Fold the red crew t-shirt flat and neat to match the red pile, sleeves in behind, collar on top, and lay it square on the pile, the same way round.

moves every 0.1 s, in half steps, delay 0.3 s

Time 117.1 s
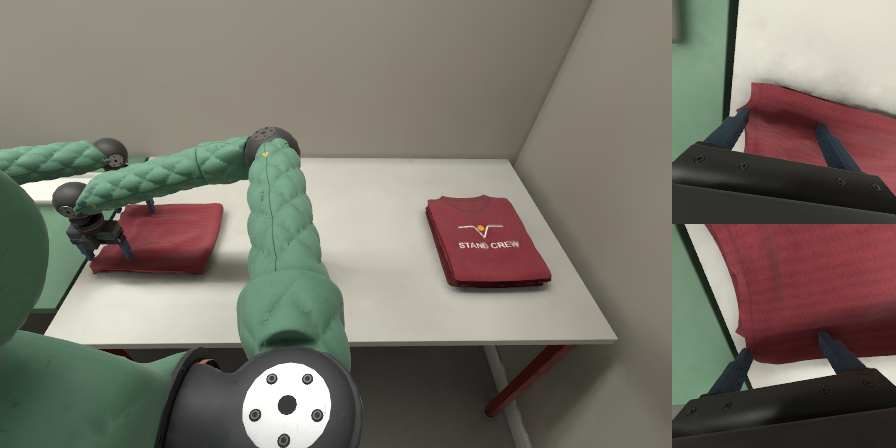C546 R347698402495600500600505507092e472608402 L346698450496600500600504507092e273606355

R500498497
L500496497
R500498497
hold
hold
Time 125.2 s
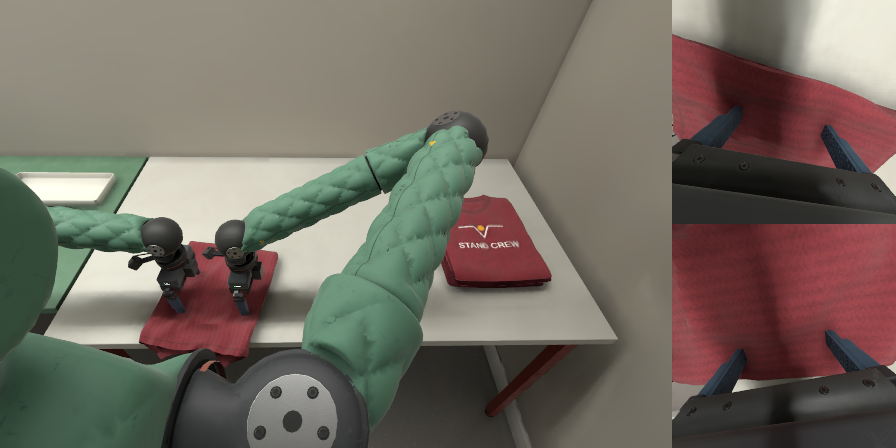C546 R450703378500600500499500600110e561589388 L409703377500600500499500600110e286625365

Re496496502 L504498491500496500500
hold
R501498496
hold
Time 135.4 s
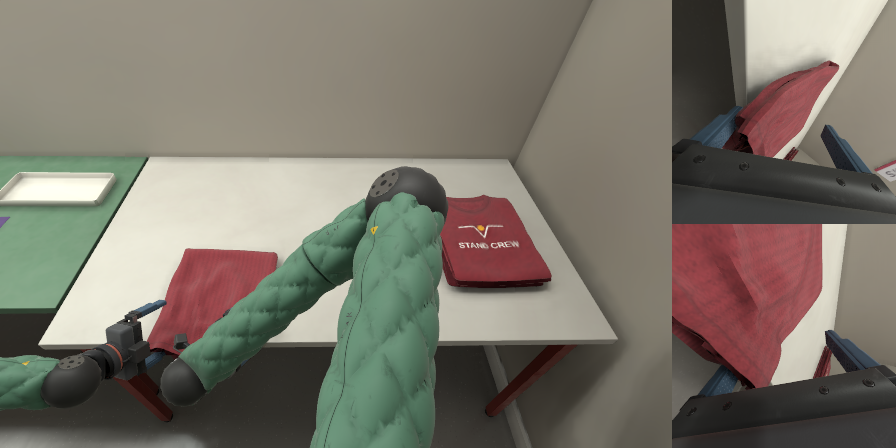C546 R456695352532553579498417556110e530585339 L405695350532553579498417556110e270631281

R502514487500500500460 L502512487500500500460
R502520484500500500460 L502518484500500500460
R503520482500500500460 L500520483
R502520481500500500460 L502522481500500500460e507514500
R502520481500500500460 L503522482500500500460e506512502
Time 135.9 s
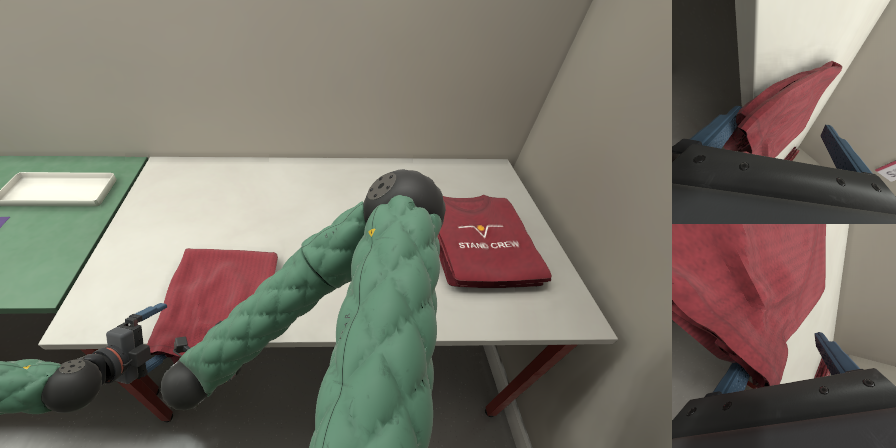C546 R456698350532553579498417556070e529588340 L405698348532553579498417556079e270633280

R502522484500500500460 L503520482502500501460e506512502
R502520484500500500490 L502518484502500501490
R503512490500500500495 L503510490500500500494
R502502494500500500495 L502504494500500500494
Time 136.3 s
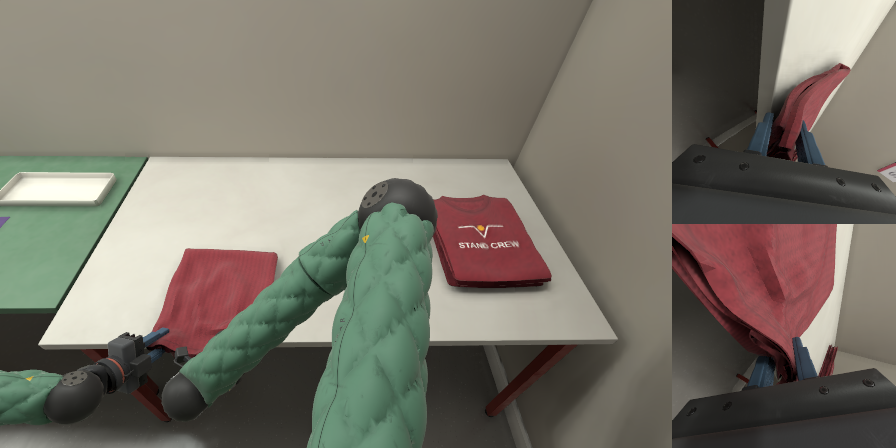C546 R456702347532553579498417556010e528593341 L405702345532553579498417556012e270636280

R502500497499500502495 L501498498500500500490
R502500497499500502500 L501498498500500500492
L501498498500500500493
L501498498499500502493
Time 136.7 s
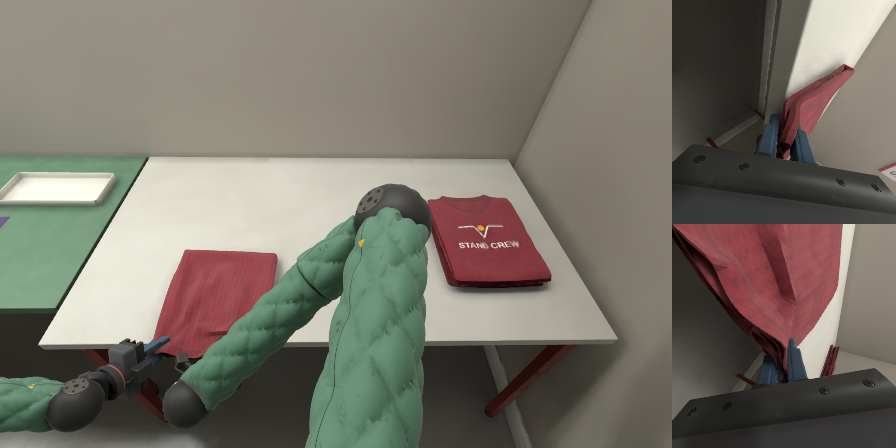C546 R456704346531552579498417556010e527594341 L405704344532552579498417555013e270637279

L501498498499500502495
L502500497498500499495
L502500497498500499495
hold
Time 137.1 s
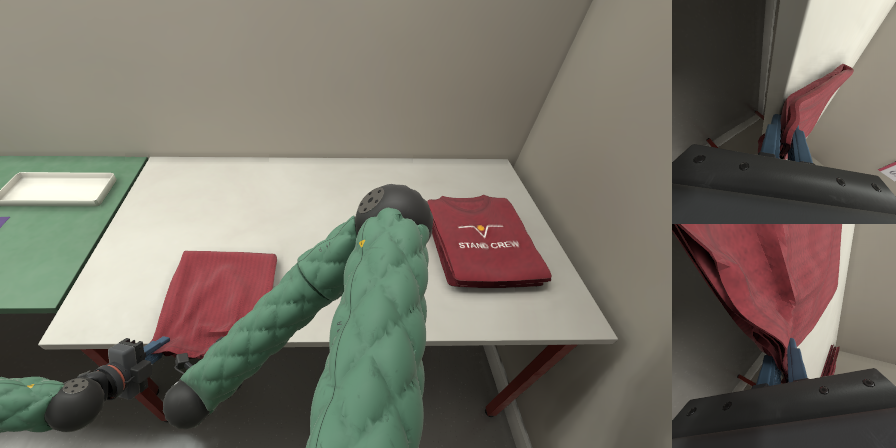C546 R456704346531552579498417555010e527595341 L405704344532552579498417555010e270637279

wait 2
R503496500497500500500 L501496498497500500500
R503490500496500499500 L501490498494500501500
R503482500493500500500 L503484500493500500500
R502474501490500500500 L502476501492500501500
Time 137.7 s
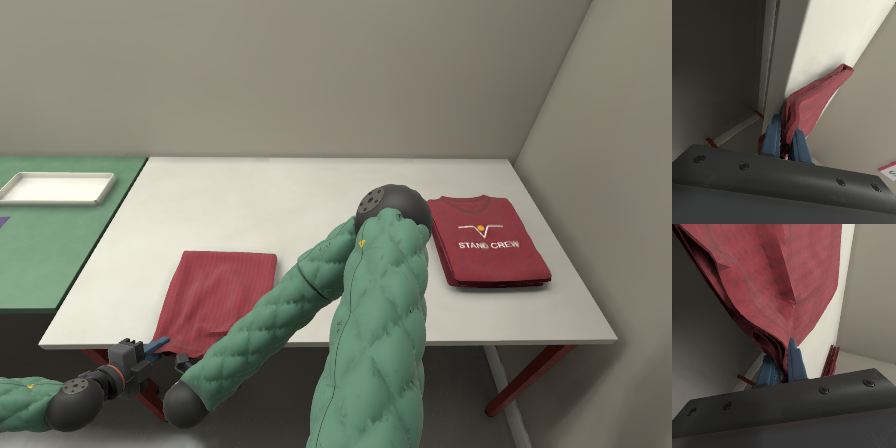C546 R456704346531552579498417556010e527594341 L405704344532552579498417555010e270637279

R500468503490500500500 L502468501490500500500
R502462504487500500500e516458492 L502460504487500500500
R501456506484500501500e523452490 L502454507484500501500
R501448508483500500500 L501448508483500500500
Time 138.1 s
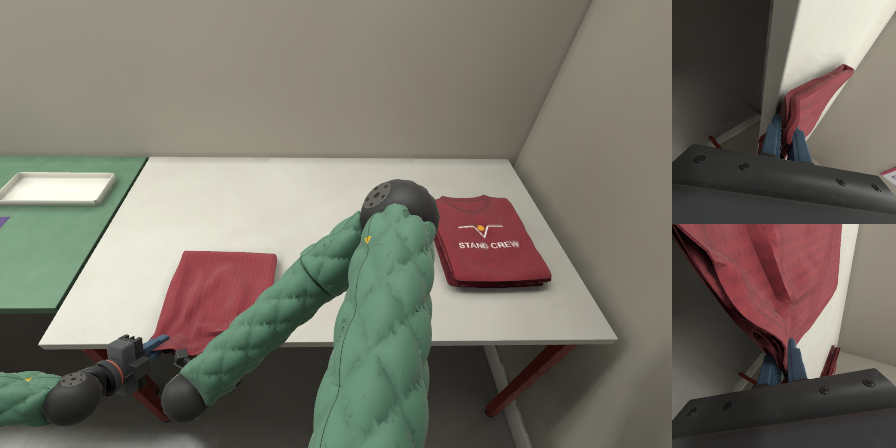C546 R456699346531557576498420561010e530589340 L405699344532557576498420561009e269633280

R503446510481502498500 L500446510481500498500
R502442511480502500500 L500442513480500500500e498438519
R502444511480500500500 L502442514480500500500e503434522
R502442514480500500500 L502440514480500500500
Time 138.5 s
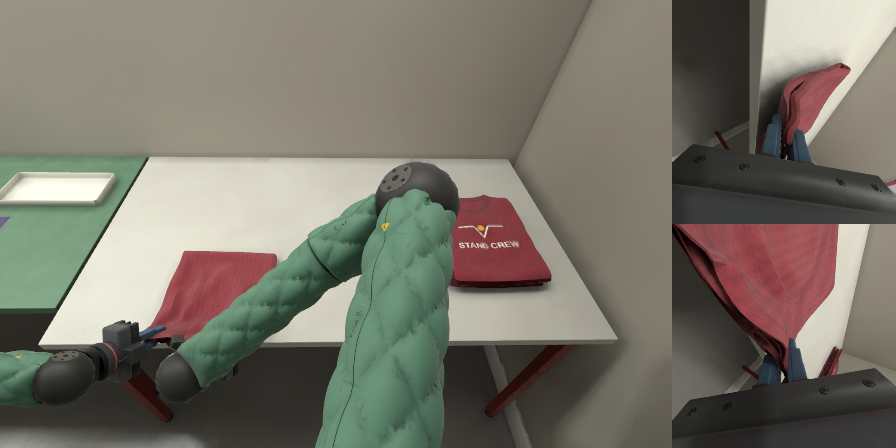C546 R456691348532564570497427569009e536578337 L405691346532564570498427568009e268623283

R501440518477500500500 L501440516477500500500
R501442518477500500500 L501442518477500500500
R502444521478500499500 L502444521478500499500
R502444521478500499500e518464483 L500442523478500499500
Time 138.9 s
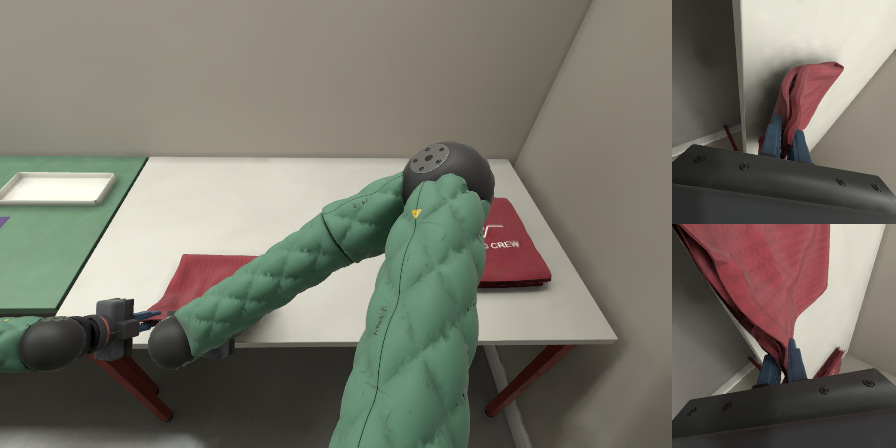C546 R456679351532574559497438579009e543568333 L405679349532573560497438578009e269610286

R500444523478500499500e516468485 L500444523477500500500
R500444523480500500500e512476487 L502446524477500500500
R501446526477500500500e511480488 L502444524478500499500
R501444526477500500500 L501442526480500500500
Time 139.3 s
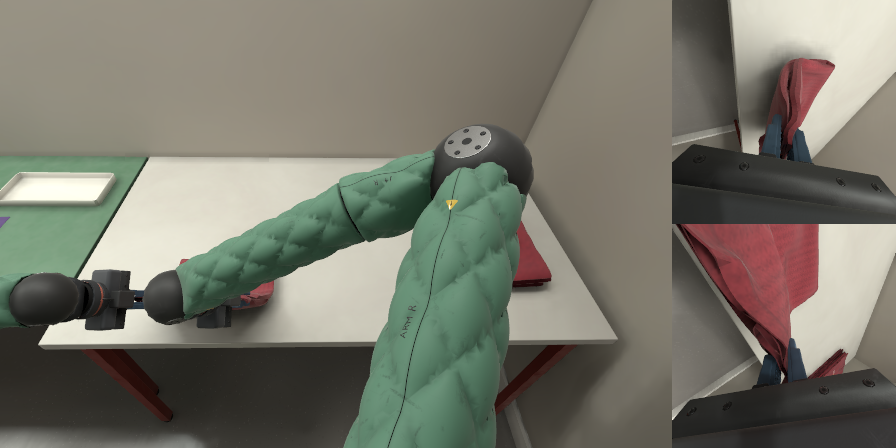C546 R456668356533582547497451587009e548560328 L405668354533582547497451587009e270599288

R502446524480500500500 L501446526480500500500
R502446527483500500500 L502446527480500500500
R503446530483500500500 L501444528482500501500
R500446530483500500500 L501446528483500500500e526476525
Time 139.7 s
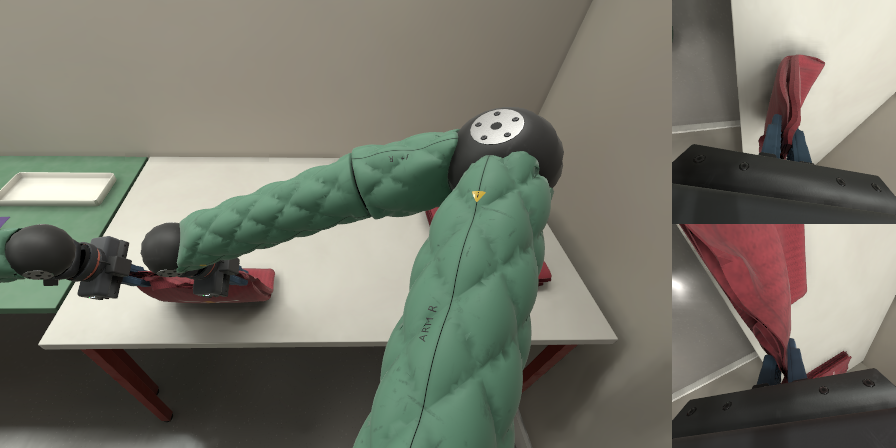C546 R455656362533589532497467594009e551555325 L405656360533589532497467594009e272591291

R500444530481500498500 L501444531483500500500
R501444528481500498500e485492504 L500444530483500500500
R501444526483500500500e484490505 L502442527483500500500
R502444521483500500500 L502444521483500500500
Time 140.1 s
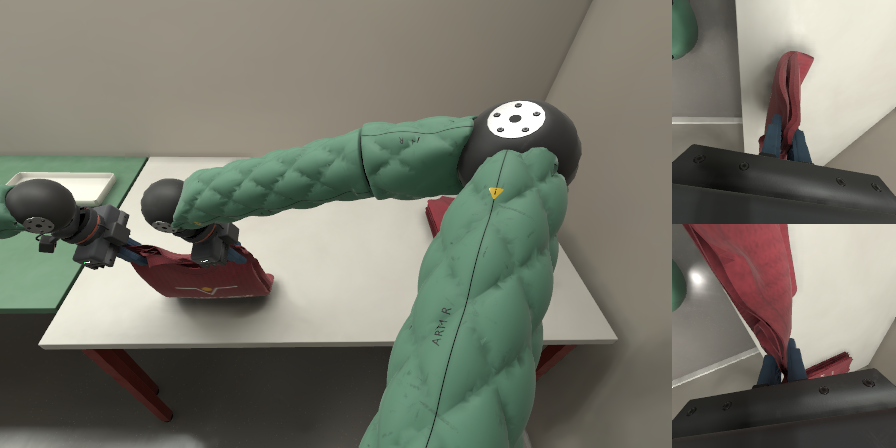C546 R455646368533592522496478597009e552552324 L404646366534592522496478597009e276585295

R502444517486500499500 L502444517484500501500
R502446514488500499500 L502446514487500500500
R501452508490500500500 L501452508490500500500
R501456506490500500500 L501456506490500500500
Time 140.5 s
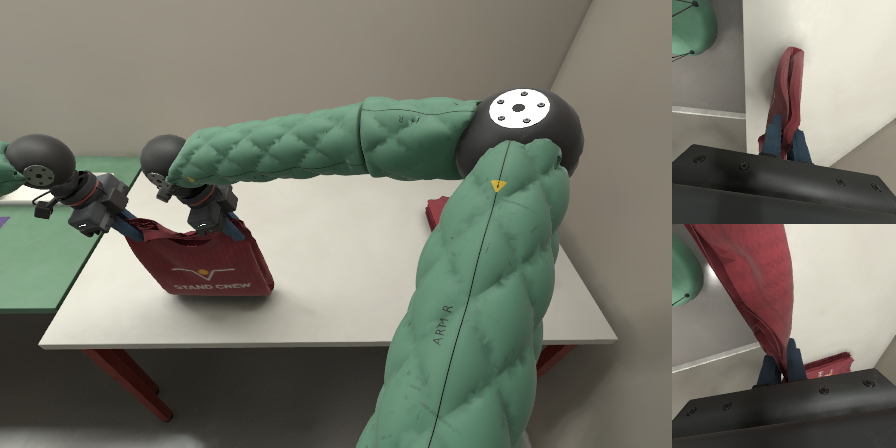C546 R455635374534594510496491600009e550548323 L404635372534593510497490599009e280581298

R502462504 L502462504493500500500e518490516
R502470501496500499500 L503470502494500501500e515492514
R503476500496500499500 L503476500e513496512
R503484500 L502484497497500500500e512502511
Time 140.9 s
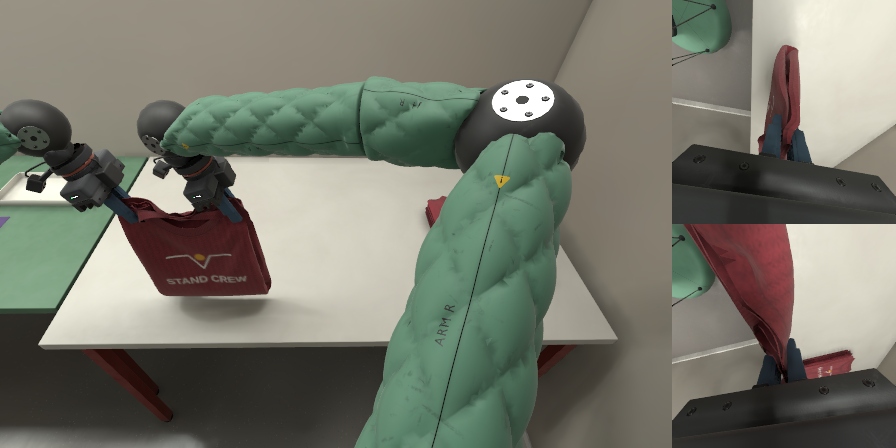C546 R455626376534594503496498600009e549546323 L404626374534594503497498600009e282578300

R501490498 L501490498e510502510
L501494498
R502496497
hold
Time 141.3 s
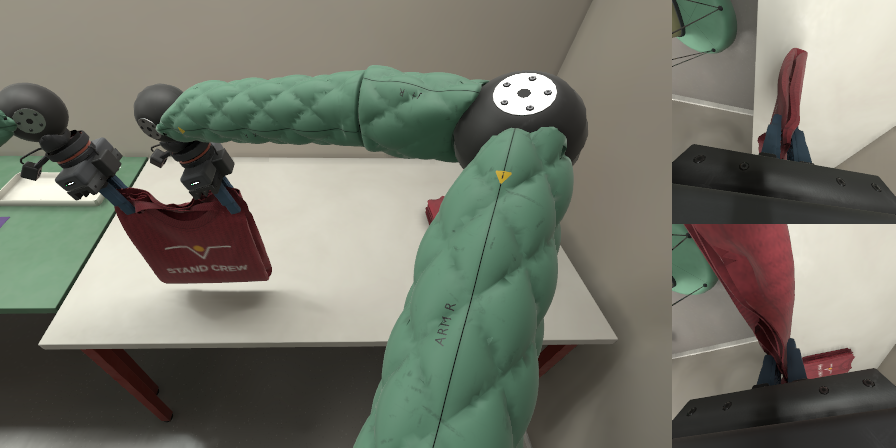C546 R455622377534594501496500600009e549545322 L404622375534594501497500600009e283576300

hold
hold
hold
hold
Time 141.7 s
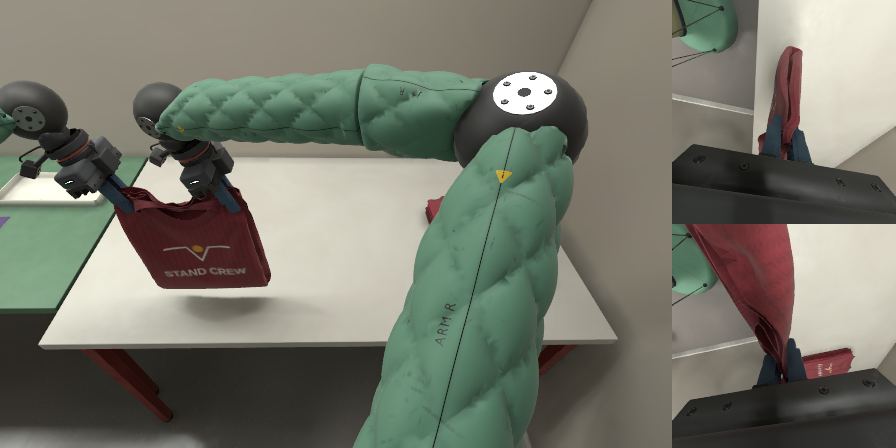C546 R455622377534594502496500600009e549545322 L404622375534594501497500600009e283576300

hold
hold
hold
hold
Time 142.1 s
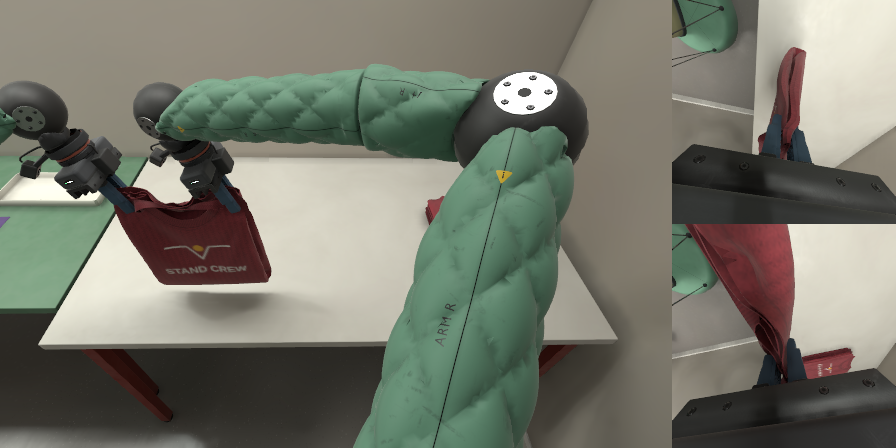C546 R455622377534594502496500600009e549545322 L404622375534594501497500600009e282576300

hold
hold
R508496496 L508496496
R516494495 L516494492500498500500
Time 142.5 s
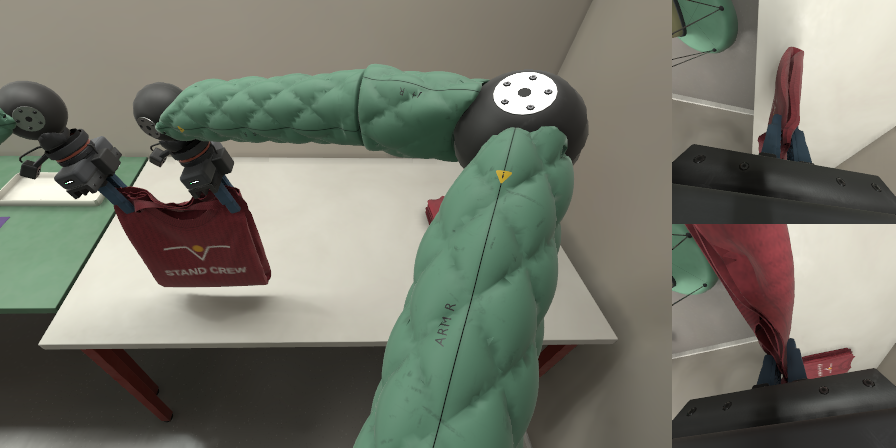C546 R455622377534594502496500600009e549545322 L404622375534594501497500600009e282576300

R526492495499498502500 L527492488500496500500
R535492494499496502500 L534490485500496500500
R544492491500494500500e526504489 L543490483500496500500
R553490490498494499500e529502485 L553490480498494499500
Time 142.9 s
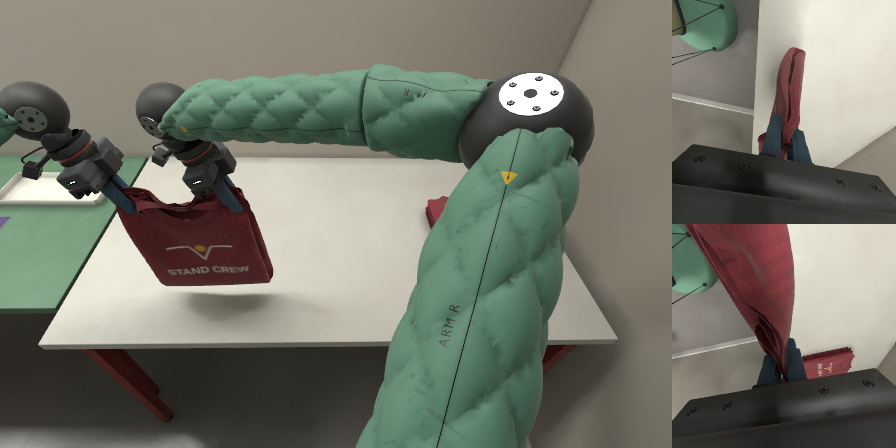C546 R458621376534594502496500600009e552545321 L407621374534594502495500600009e284575301

R561486489498494499500 L564488475498492499500
R567486488500492500500 L568486473500492500500e545484534
R574486488500492500500 L575484471500492500500
R576488485500492500500 L577484471500492500500
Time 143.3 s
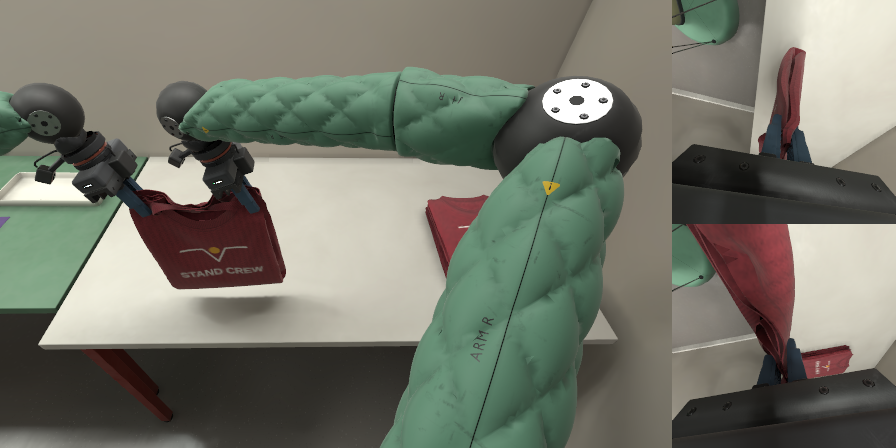C546 R468620375534594503491500600009e560544316 L417620370535594503491500600009e289573305

R575486487498490499500 L577486471500492500500
R575484487498490499500e551512466 L577486471500490500500e557480538
R572484487500492500500e549510465 L573486470500490500500e559478535
R572484487500492500500e551512463 L573484470500490500500e560482533
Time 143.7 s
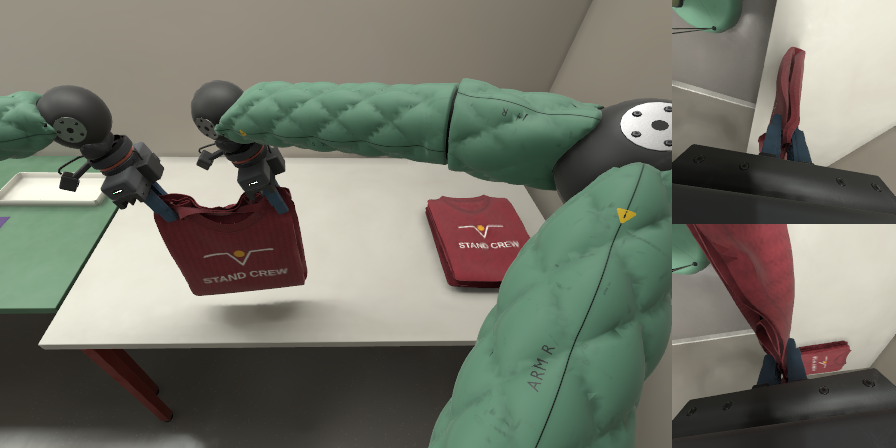C546 R485617373534594505484500599009e574546308 L435617364534594506484500599009e298569312

R571486486498490499500e547516465 L573484470500492500500e562486534
R572486487500490497500e548518463 L575486471498492499500e565484534
R571486486501490498500e546518462 L575486471498492499500
R570486487500492500500e545518461 L575484471500490500500
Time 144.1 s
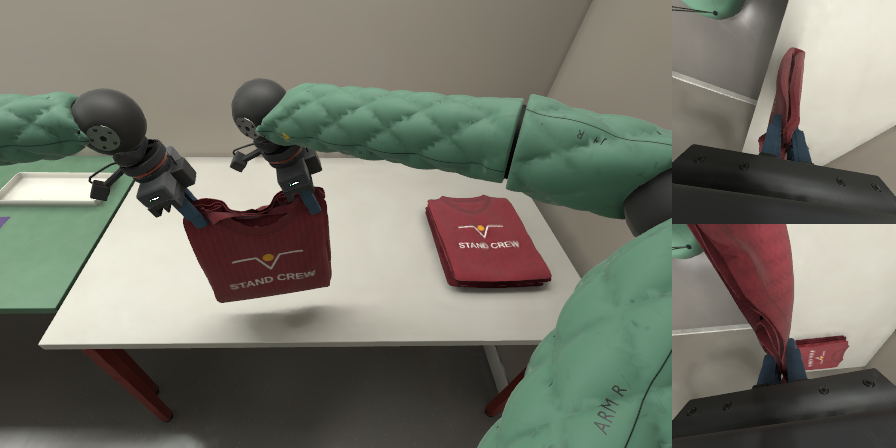C546 R499615371533594507479500598009e586547298 L448615359533594508478500598009e309563317

R568484486500492500500 L573484470501490498500
R568482486498490499500 L570484470501490498500
R568484486498490499500 L570486470500492500500
R567486488501492498500 L572486471500492500500e576482522
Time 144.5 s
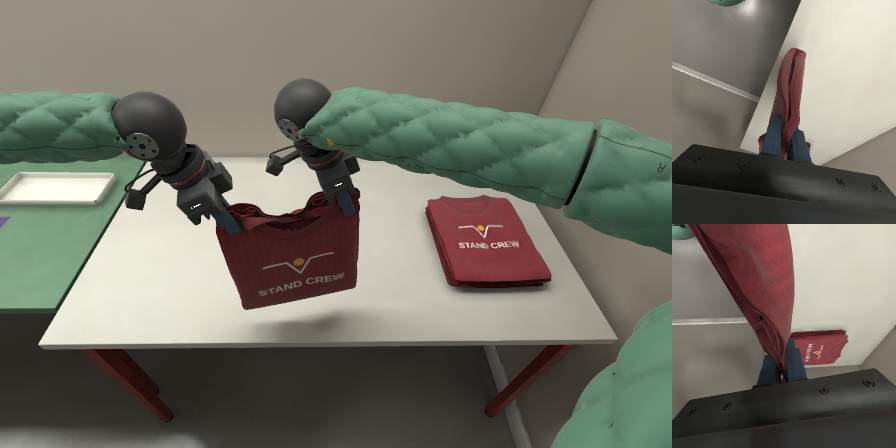C546 R516612368532594510471500596009e597551287 L467612353533594510471500596009e323557322

R570486487501492498500 L575486471498490499500e580480520
R571484486501490498500 L575484471500490500500
R566484485500490500500 L570484470501492498500
R562484487500492500500e529522462 L569486472501492498500
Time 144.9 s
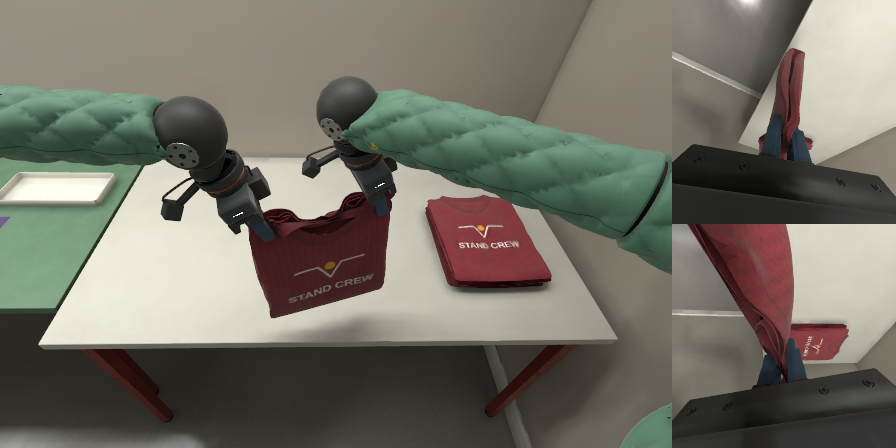C546 R529610366532594512466500594009e607556276 L481610348532594511466500594009e338551326

R556486489498492499500e523516467 L561488476501492498500
R550488490500492497500e519516472 L554488478500492500500
R542490491 L542488481
R530488493500496500500 L534490485498496499500
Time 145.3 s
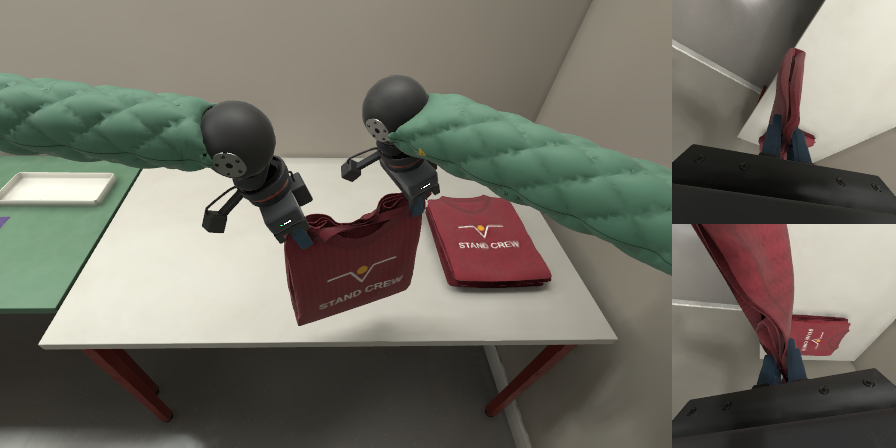C546 R543608364531594513460500592009e614560266 L496608343531594514460500592009e352547328

R520490493500496500500 L523492490500496497500e535498504
R514494495 L514494491e528498503
R506494495 L506494492e519504504
Le515512506
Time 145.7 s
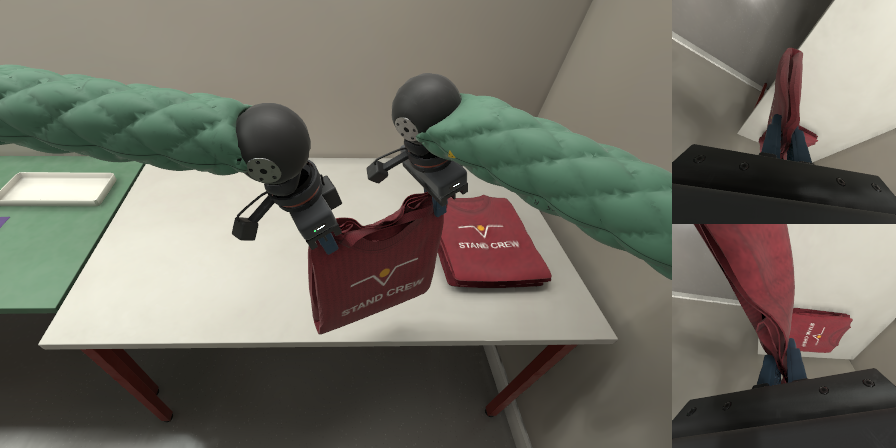C546 R551607363531594514457500590009e618563261 L504607340531594514457500590009e360545329

hold
L498496499500498500500
hold
hold
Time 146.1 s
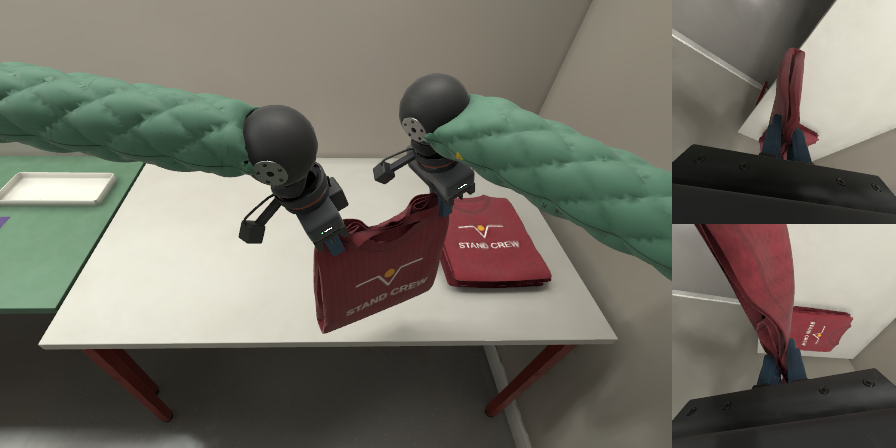C546 R552607363531594514457500590009e618563260 L505607340531594514457500590009e361544328

hold
hold
R495496496 L494496498
R492496497 L492496497
L492496497
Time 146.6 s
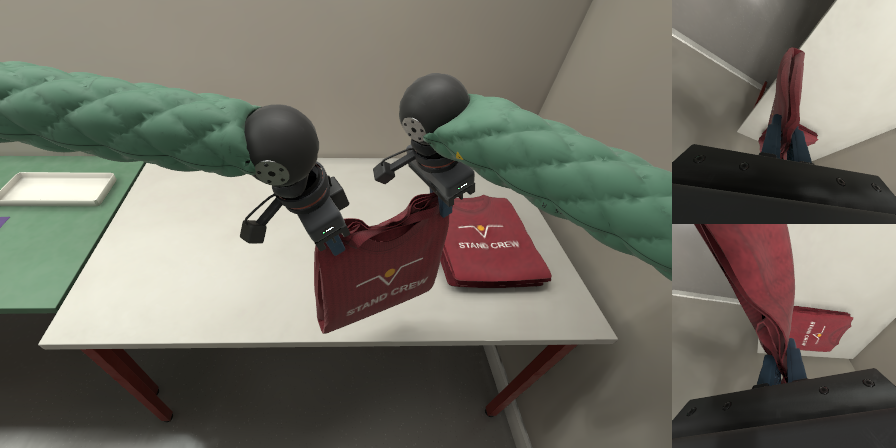C546 R552607363531594514457500590009e618563260 L505607340531594515457500590009e362543328

hold
hold
hold
hold
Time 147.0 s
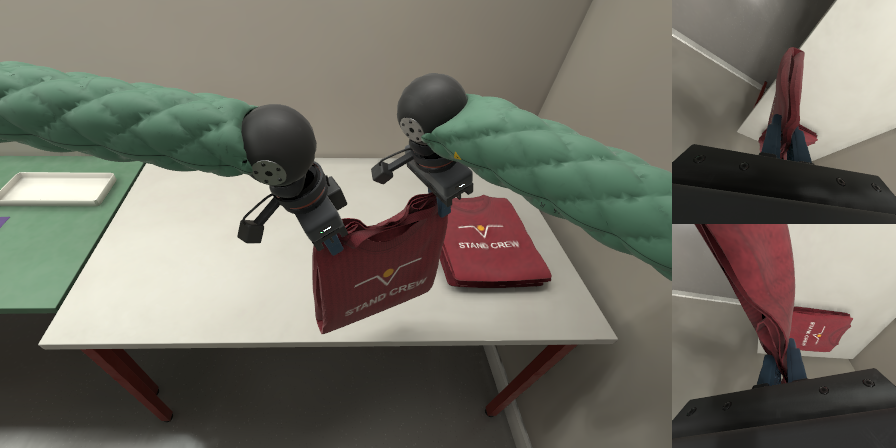C546 R551607363531594514457500590009e618563260 L504607340531594515457500590009e361544328

R497494498
B501500499
B504499497
B507499496
B510498494
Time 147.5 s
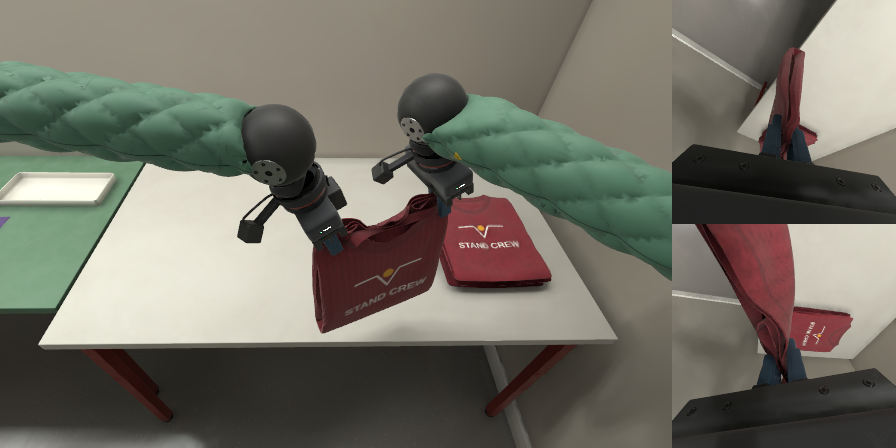C546 R551607363531594514457500590009e618563260 L504607340531594515457500590009e361544328

B513498492
B516497490
B518497488
B520496486
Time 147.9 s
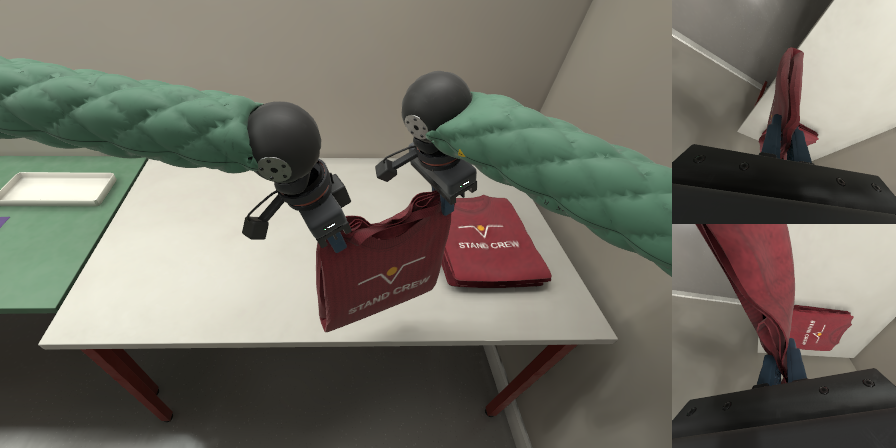C546 R554606364531594514458500591009e620563261 L507606342531594514458500591009e364544334

B523496485
R498496496 B526495484
B528495482
B529495481
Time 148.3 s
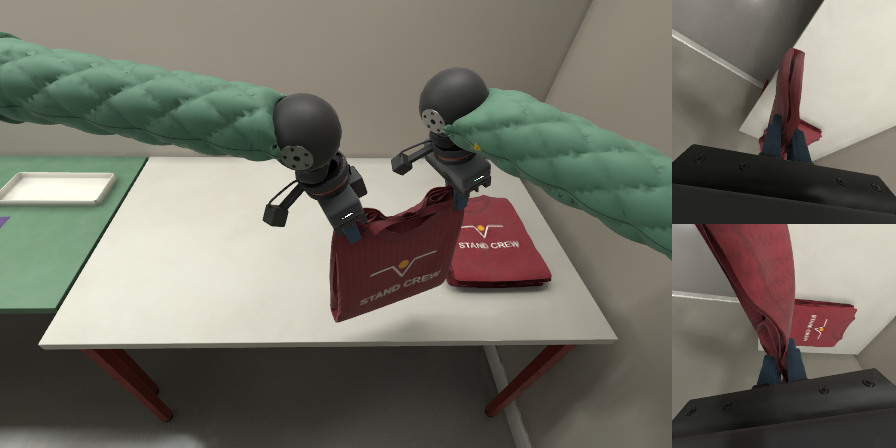C546 R562607368532594513462500592009e624563263 L514607347532594513461500592009e371544345

B531494480
B533494479
B534494478
B535493477
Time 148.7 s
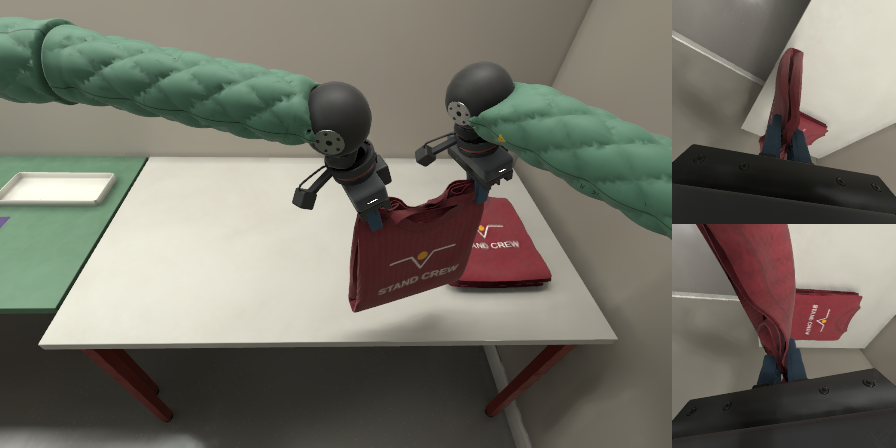C546 R573607373532594511467500594009e630563265 L524607355532594511466500594009e382544361

B535493477
B535493477
B536493477
B536494477
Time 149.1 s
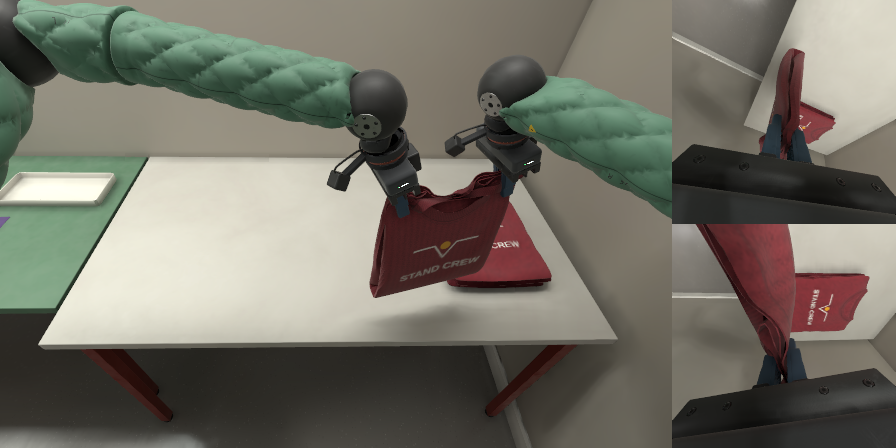C546 R589607379533594509474500596009e637563266 L539607365533594509473500596009e396543379

B537493476
B536493477
B536493477
B534494478
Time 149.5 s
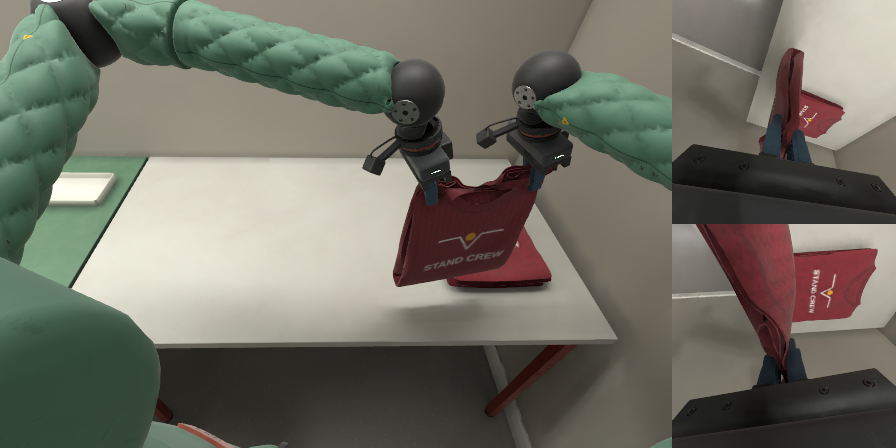C546 R604607383534594506480500598009e644563267 L553607372534594507480500598009e411543396

B532494479
B531494480
B530495481
B528495482
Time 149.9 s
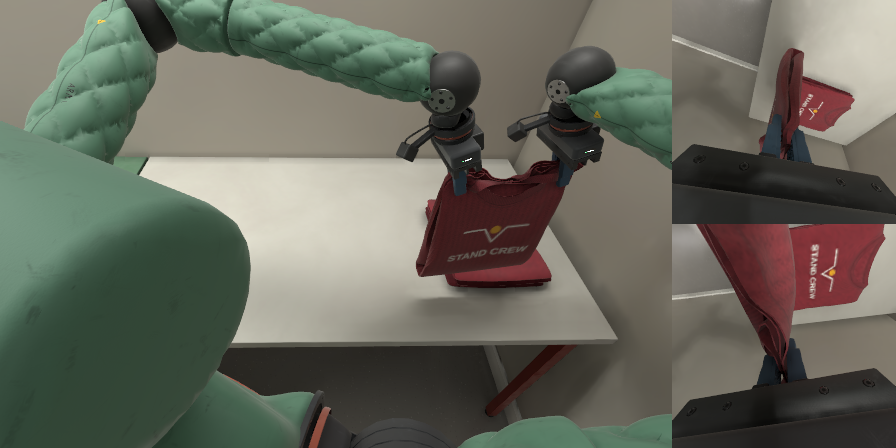C546 R619607386534594504487500599009e651563268 L568607379534594504486500599009e427543412

R496496499 L496496499500502500500 B526495483
B524496485
B521496486
L495496496 B519496487
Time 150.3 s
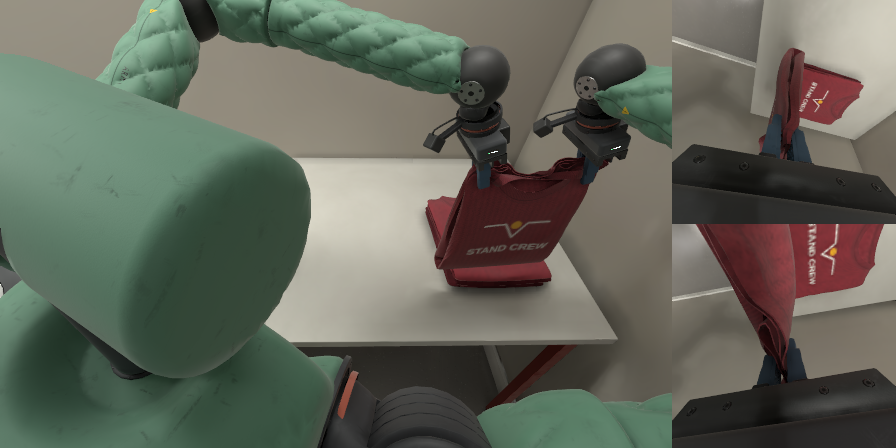C546 R630606388534594503491500600009e657563269 L578606383534594503491500600009e441543424

B516497490
B513498492
B510498493
B508499495
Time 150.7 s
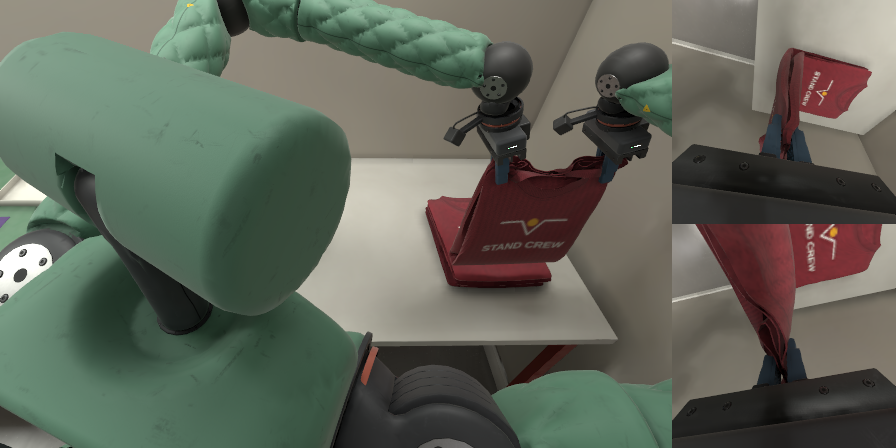C546 R639607389534594501495500600009e661563269 L587607386534594501495500600009e451543432

hold
B502500499
hold
hold
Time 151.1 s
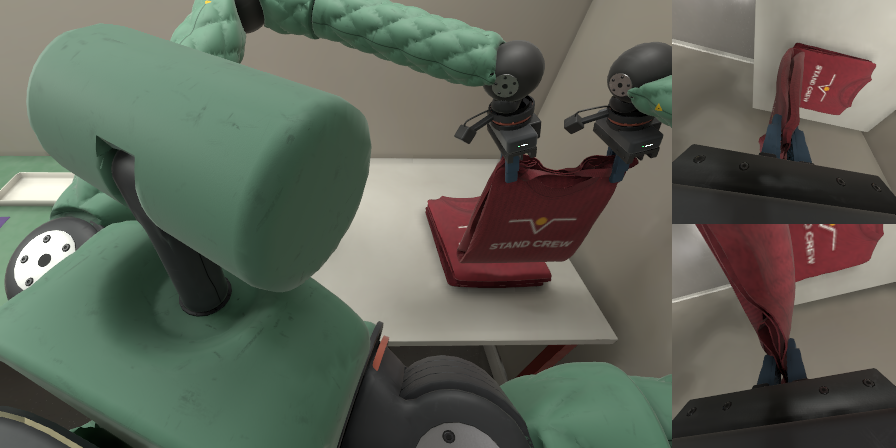C546 R643607389534594501497500600009e663563269 L591607387534594501497500600009e455543435

hold
hold
hold
hold
